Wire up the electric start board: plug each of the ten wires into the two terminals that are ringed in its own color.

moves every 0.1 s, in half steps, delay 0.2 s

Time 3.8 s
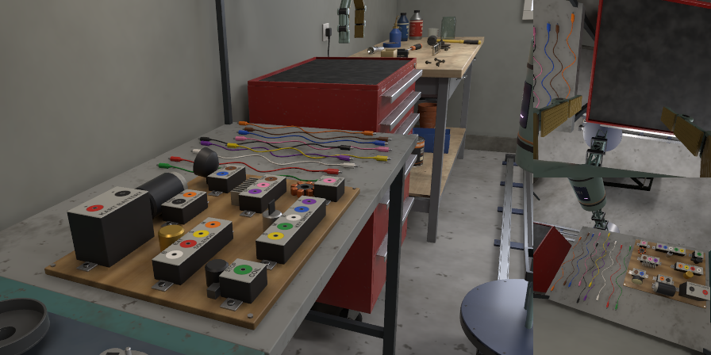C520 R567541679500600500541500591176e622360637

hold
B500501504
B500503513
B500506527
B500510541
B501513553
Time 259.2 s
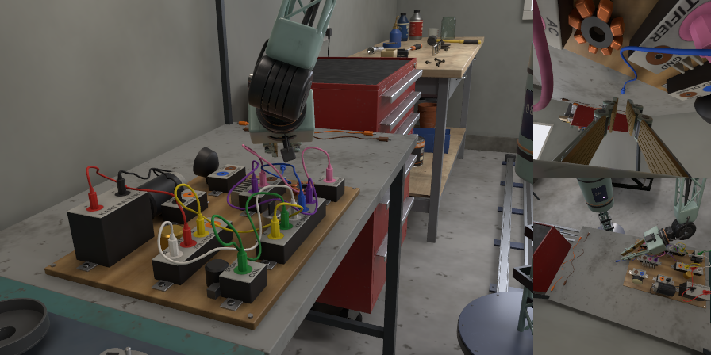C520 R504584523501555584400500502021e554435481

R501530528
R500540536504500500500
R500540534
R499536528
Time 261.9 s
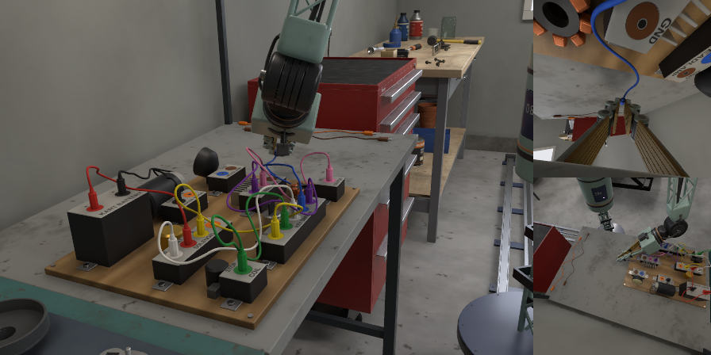C520 R501584528492558581404472510011e555430485

R480478476481518544500
R480478476479518544500
R481478474477518542500
R483478474476518540500
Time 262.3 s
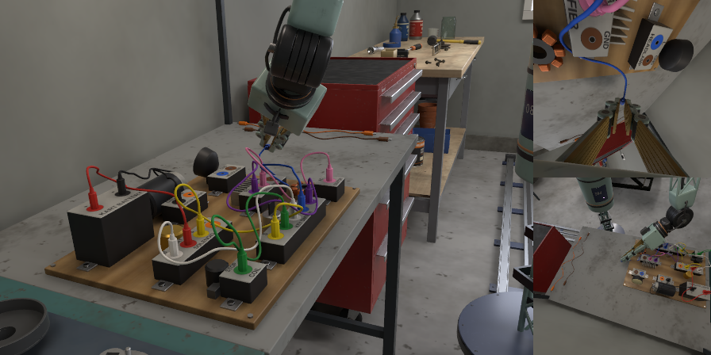C520 R497579523482563576420446526011e559420485

R480480476474520539500
R480482478474520537500
R480482478472522535500
R480482476470522535500
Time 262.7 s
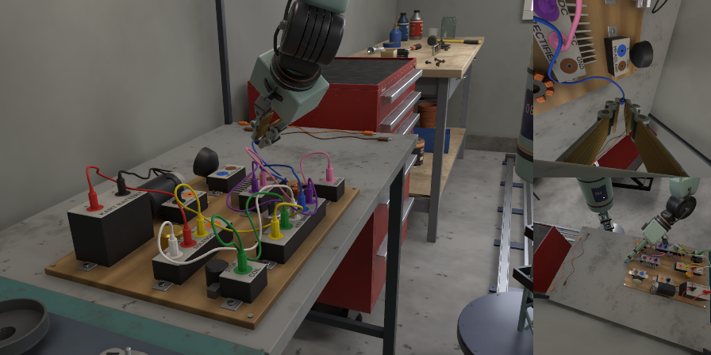C520 R493574518472568568444431546011e564412486

R480482478468522535500
R480482478468522533500
R480482478467524531500
R478484476465526528500
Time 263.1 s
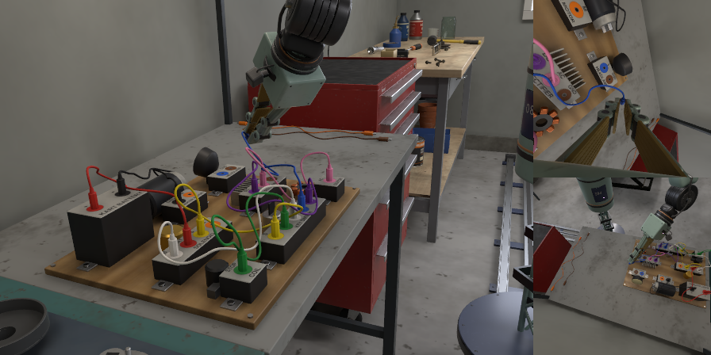C520 R489571513464573559472432567011e567405489

R476484475465526526500
R476486475465526524500
R475486473463526524500
R475488471461526522500
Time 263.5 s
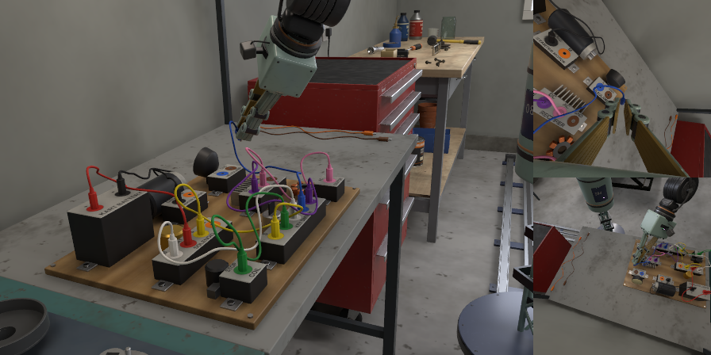C520 R484567508458577548499447585011e570398493

R473494471462526520500
R474512475460528518500
R478530482462528516500
R487544491468522513500
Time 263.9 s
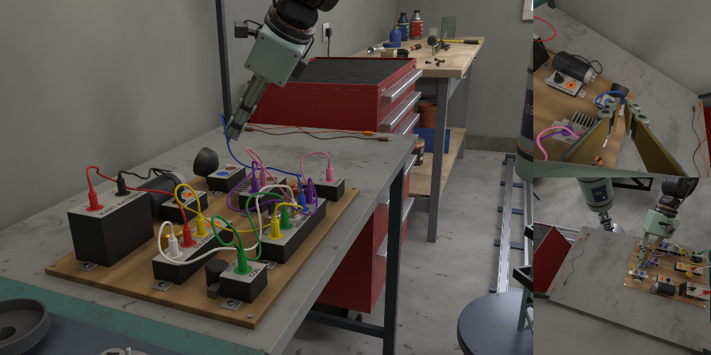C520 R479565502454581536524472593011e571394497

R494550495475516507500
R500540500485508504500
R500526502
R500512500
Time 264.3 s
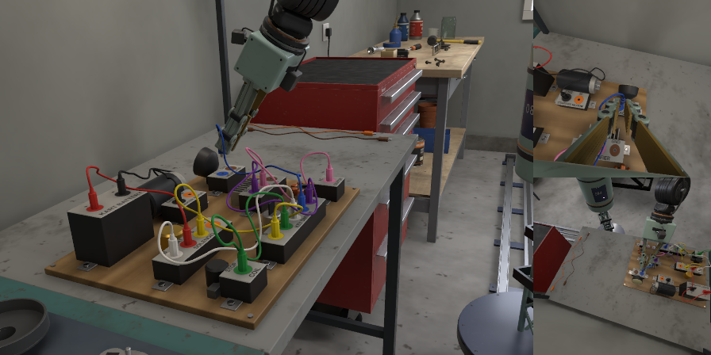C520 R476573499452584526542496591011e567398500

R500508500
hold
hold
hold
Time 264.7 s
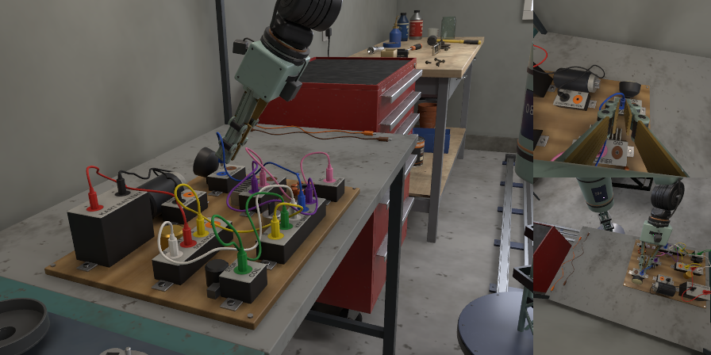C520 R476577499452584525543498590011e565400500

hold
hold
R502508498500500502500
R504516496
R502518498
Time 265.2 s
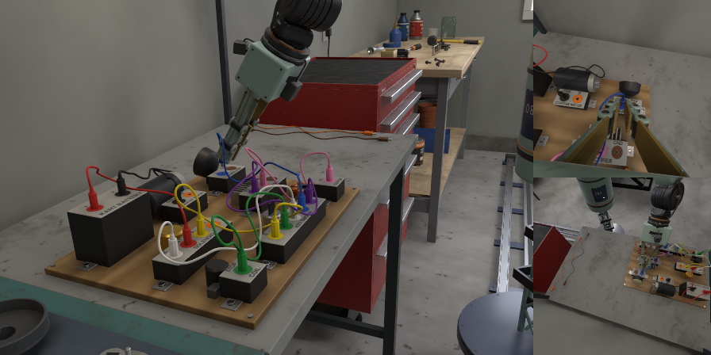C520 R476577499452584525543498590011e565400500

R500512500502500502500
R498508502
R496506502
R498508502
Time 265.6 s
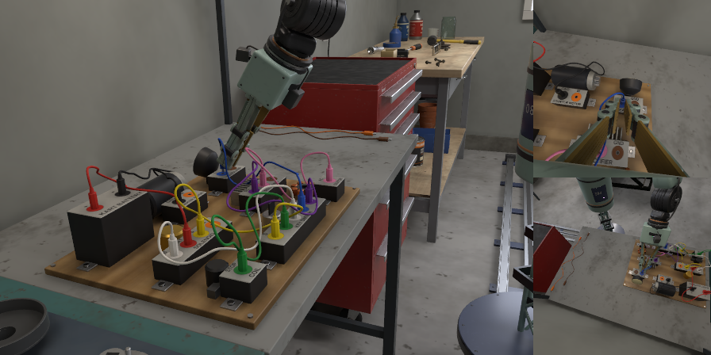C520 R476580499450583525543498590011e564402499

R500510500
R502514500
R502516500
R502518500
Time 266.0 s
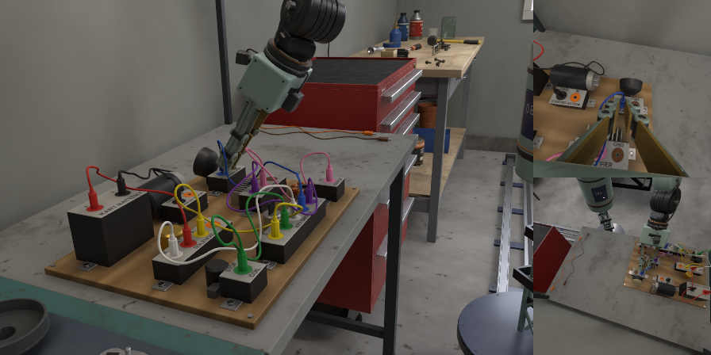C520 R476581499450583525543499590011e563404498

R500520500
R500524500
R500524500
R500524500
